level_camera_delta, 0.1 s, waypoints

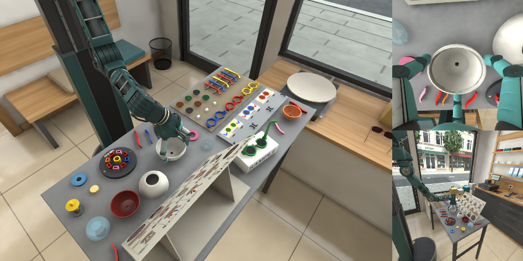R -92 703 534, 0 100 0, -96 0 -28, 107, tips 0 -64 153, 53 30 152, -53 30 152. Base. Camera 759, 1 75 66, 100 -1 0

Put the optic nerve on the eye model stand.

R520490480500499500485t500511501i484490500m516491500
